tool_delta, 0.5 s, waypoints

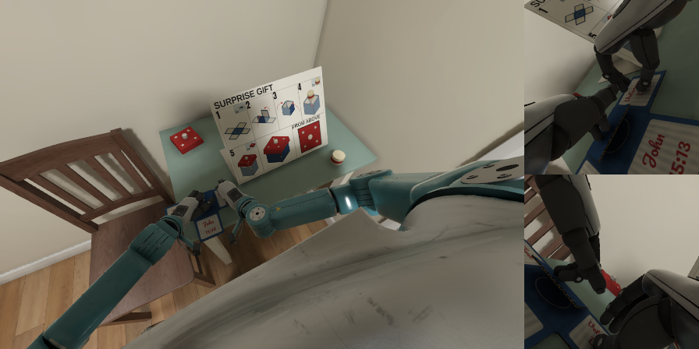R -133 604 311, -32 86 39, -54 -51 67, 12, tips 15 34 124, 21 61 125, 4 61 125. L -217 614 239, -1 98 18, -11 17 -98, 0, tips 64 -96 80, 23 -82 106, 5 -83 111. Base. Camera 627, 0 84 55, 100 0 0

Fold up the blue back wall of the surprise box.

R500494510501499500520t504480503i500500500m500499500 L500502510498500500500t500500500i499501500m500498500
